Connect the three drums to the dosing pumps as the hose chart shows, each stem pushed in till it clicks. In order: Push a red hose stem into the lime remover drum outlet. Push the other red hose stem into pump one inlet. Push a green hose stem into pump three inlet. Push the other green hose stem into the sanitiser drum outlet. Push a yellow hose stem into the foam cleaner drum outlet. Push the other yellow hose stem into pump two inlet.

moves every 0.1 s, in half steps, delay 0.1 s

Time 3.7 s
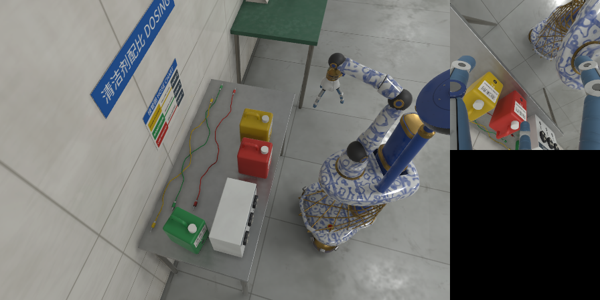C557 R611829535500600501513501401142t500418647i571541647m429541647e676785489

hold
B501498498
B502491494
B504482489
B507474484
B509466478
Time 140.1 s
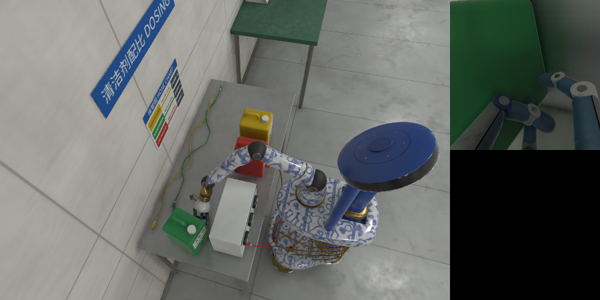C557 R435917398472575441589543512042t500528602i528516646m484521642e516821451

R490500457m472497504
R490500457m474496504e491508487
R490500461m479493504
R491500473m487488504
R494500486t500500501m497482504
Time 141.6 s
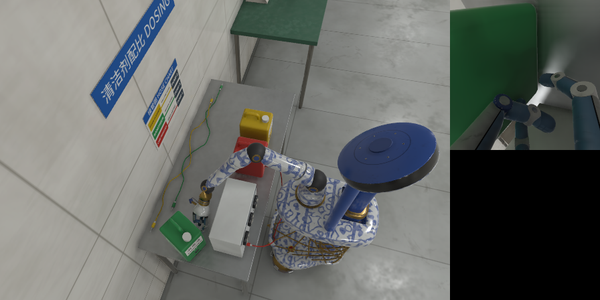C557 R435917394472575440589543512045t500529602i528516646m471507651e515822450

R520472535511470496500
R527468545515460497500m501496499
R526468547517454497500
R522470545518450496500
R520474544520450497500
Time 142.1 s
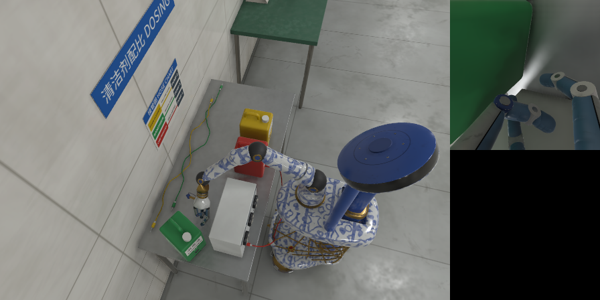C557 R440911403489581443582539541044t500529602i528516646m472491648e517819449

R515478541521450497500
R512478538522450500500
R509482536522450500500
R504486536521450502500
R502488535523450503500
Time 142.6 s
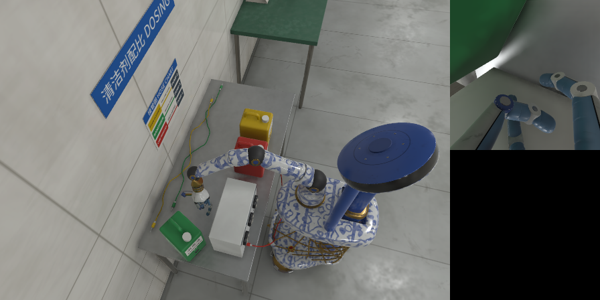C557 R444905413512591459556528578044t500529602i528516646m472491648e514822445

R499490533522452505500
R497490532521452506500
R494492533521452506500
R493494532522452509500
R488498532521452511500
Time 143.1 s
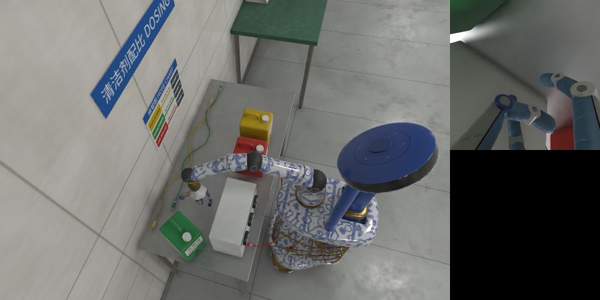C557 R444903423519597485515512598044t500529602i528516646m472491648e512825439

R485498533521452511500
R483500534520454513500
R483502534520454514500e510480498
R481504533520452514500e512480504
R477506533517452515500e512478504
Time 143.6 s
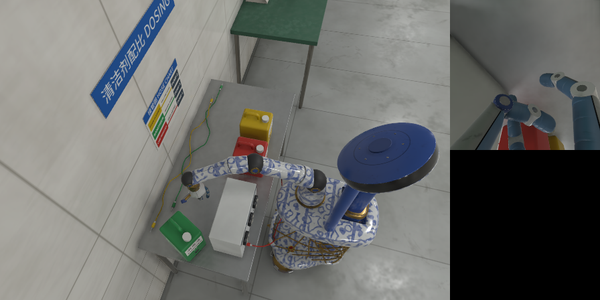C557 R440903433510599509473494596044t500529602i528516646m472491648e513823436

R475508532516454517500
R473510536516454517500
R471514535513454518500
R469518534512454520500
R467518535512452520500
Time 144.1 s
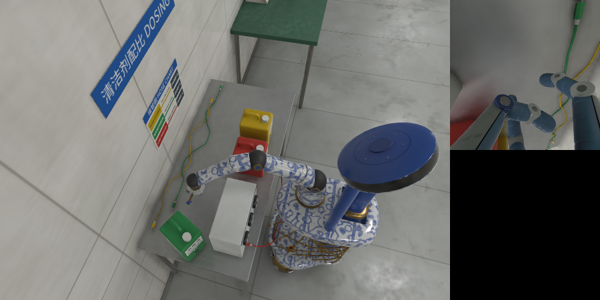C557 R432906442488597523438475574044t500529602i528516646m472491648e516817438

R465520534510452521500
R464524536507452522500
R462526535507452522500
R460528534506454523500
R459530533504454522500
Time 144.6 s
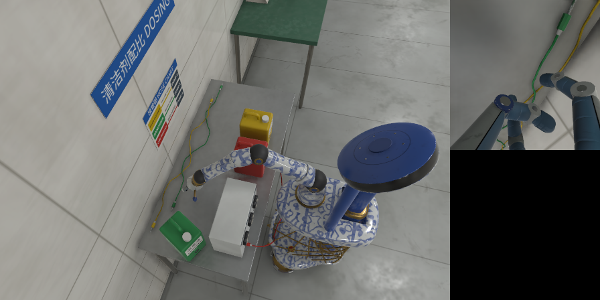C557 R422911451461590521419456539044t500529602i528516646m472491648e518816444

R458532535503452521500
R455534535502452523500
R457534532500456522500
R459530528499460520500
R466524523496468516500
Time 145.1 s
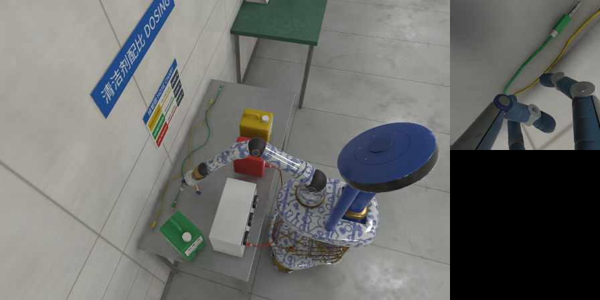C557 R410919459440580503420440502044t500529602i528516646m472491648e517826461

R478516518496480512500
R488506510498490508500
hold
hold
R502500501
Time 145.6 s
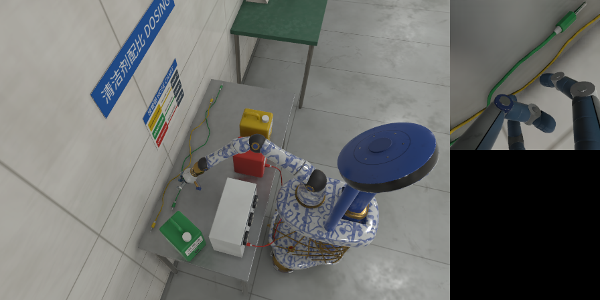C557 R405923462434575492426433490044t500529602i528516646m472491648e518838473

Rm500514500
Rm500520500
Rm500520500
Rm499514498
hold
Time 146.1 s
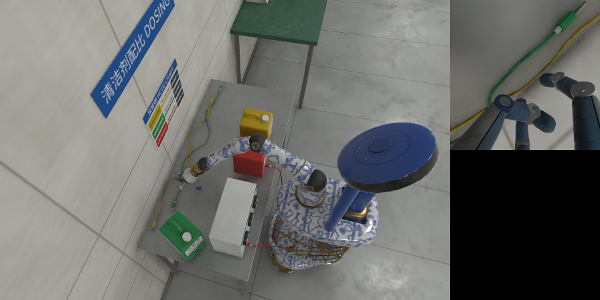C557 R405923462434574491426433490044t500529602i528516646m473510648e518838473

Rm499504499
hold
hold
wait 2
R487510503
R477522506498498499500
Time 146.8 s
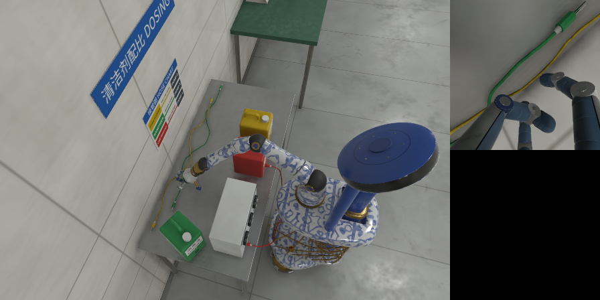C557 R405923462434574491426433490046t500529602i528516646m472516647e518838473

R475538505
R479544505
R488540501
R496532500
R500518500
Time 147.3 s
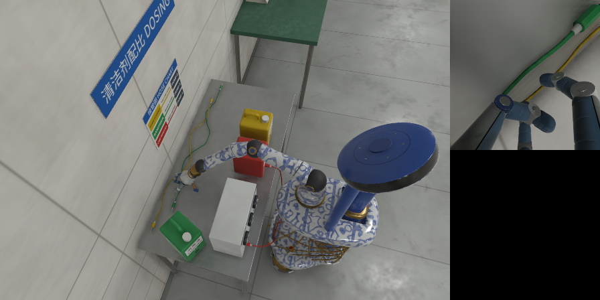C557 R400933463434575490426434490046t500529602i528516646m472516647e515851473

hold
hold
hold
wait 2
R499498502
hold
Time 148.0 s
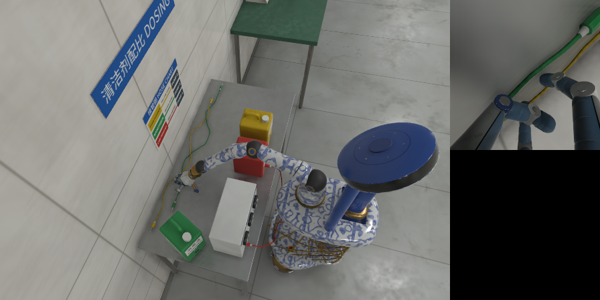C557 R400934463434575490426433490046t500529602i528516646m472516647e514852473

hold
hold
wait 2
R507502499
R521502497
R538502497
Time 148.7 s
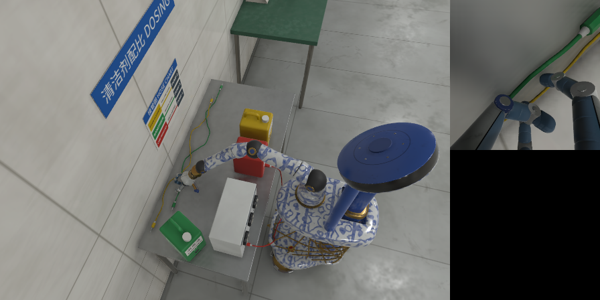C557 R400934463434575490426433490046t500529602i528516646m472516647e515852473

R552500495
R561500495
R565502495
R566502493
R564502492
